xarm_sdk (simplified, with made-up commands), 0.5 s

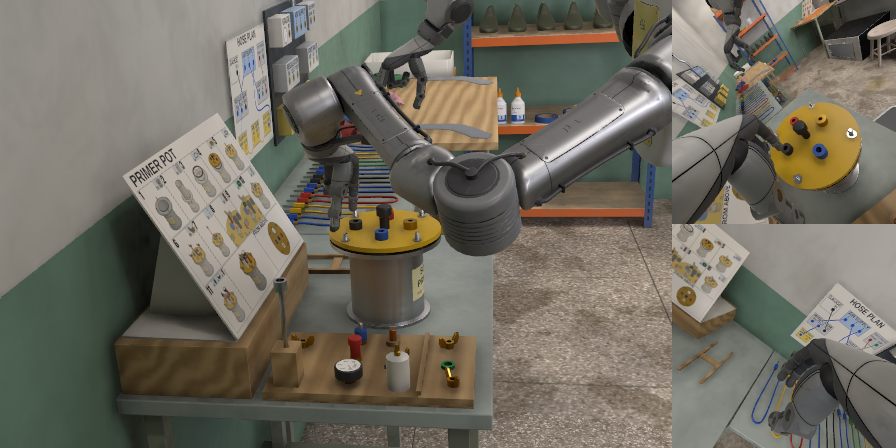R 562 -372 302, 0 0 -100, 100 1 0, 44, tips 14 20 134, 26 81 135, 7 81 136, -11 44 71. L 615 109 216, 0 0 -100, 7 100 0, 60, tips 10 2 134, 17 -101 136, 7 -47 80, -11 -43 71. Base. Camera 365 1463 687, 18 -92 -34, -98 -17 -6
right.set_servo_cartesian([562.5, -371.8, 302.1, 179.7, -0.1, 90.8])
right.set_gripper_position(365)
right.move_thumb(13.6, 20.4, 134.1)
right.move_index(25.7, 81.1, 135.2)
right.move_middle(6.6, 81.1, 135.6)
right.move_ring(-10.8, 43.8, 70.9)
left.set_servo_cartesian([614.9, 109.4, 215.8, 179.9, 0.2, 175.7])
left.set_gripper_position(493)
left.move_thumb(9.9, 2.2, 133.9)
left.move_index(16.5, -101.3, 135.6)
left.move_middle(7.2, -46.9, 79.9)
left.move_ring(-10.6, -43.0, 70.8)
base.move(0.0, 0.0, 0.0)

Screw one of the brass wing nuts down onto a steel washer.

right.set_servo_cartesian([562.5, -371.8, 302.1, 179.7, 0.0, 90.8])
right.move_thumb(13.8, 20.6, 134.1)
right.move_index(25.6, 81.4, 135.1)
right.move_middle(6.6, 81.2, 135.6)
right.move_ring(-10.8, 43.7, 70.6)
left.set_servo_cartesian([568.4, 140.1, 222.7, 179.9, 0.1, 175.7])
left.set_gripper_position(259)
left.move_thumb(13.5, -18.1, 133.9)
left.move_index(16.5, -80.4, 135.5)
left.move_middle(7.1, -46.9, 79.6)
left.move_ring(-10.6, -43.0, 70.9)
